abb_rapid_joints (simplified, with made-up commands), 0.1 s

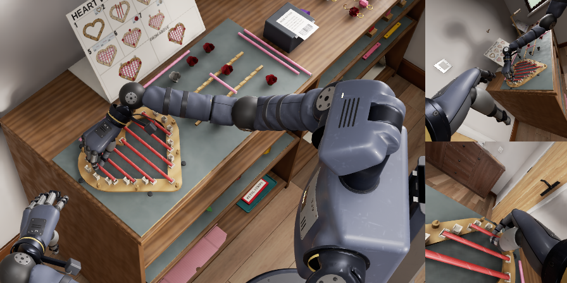R joints 37 23 -16 60 70 -64 -58, 658 -223 36, 12 19 -97, 61 76 23, 0, tips 15 38 124, 16 55 125, 7 45 62, -10 42 56, -22 42 51. L joints 71 18 -46 45 108 -81 -70, 660 70 247, -3 -40 -91, -5 91 -40, 96, tips 15 12 123, 21 -106 124, 4 -106 125, -13 -107 122, -28 -104 102. Torso joints 709. Camera 296 711 1621, 3 -56 -83, -99 -14 5
T_ROB_R: MoveAbsJ [37.4,23.0,-16.1,60.3,69.5,-64.0,-57.7], v10, fine, tool0;
T_ROB_R: g_MoveTo 0.0;
T_ROB_R: Set_thumb [14.9,37.7,124.0];
T_ROB_R: Set_index [16.1,55.3,125.3];
T_ROB_R: Set_middle [6.7,45.0,62.4];
T_ROB_R: Set_ring [-10.4,42.0,56.2];
T_ROB_R: Set_little [-21.8,41.9,50.9];
T_ROB_L: MoveAbsJ [70.9,17.9,-46.2,44.7,108.0,-81.5,-69.8], v10, fine, tool0;
T_ROB_L: g_MoveTo 96.0;
T_ROB_L: Set_thumb [15.1,12.0,123.1];
T_ROB_L: Set_index [21.1,-105.7,124.2];
T_ROB_L: Set_middle [4.0,-106.2,125.3];
T_ROB_L: Set_ring [-12.5,-106.9,121.5];
T_ROB_L: Set_little [-28.1,-104.4,102.2];
Set_torso [708.8];

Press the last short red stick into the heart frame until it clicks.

T_ROB_R: MoveAbsJ [37.3,22.8,-16.1,59.5,69.6,-63.6,-58.5], v40, fine, tool0;
T_ROB_R: Set_thumb [18.0,62.0,113.8];
T_ROB_R: Set_index [21.2,31.4,113.4];
T_ROB_R: Set_middle [6.7,45.0,62.2];
T_ROB_R: Set_ring [-10.6,42.2,56.1];
T_ROB_R: Set_little [-21.0,41.1,51.4];
T_ROB_L: MoveAbsJ [70.8,18.0,-46.2,44.8,107.9,-81.5,-69.8], v10, fine, tool0;
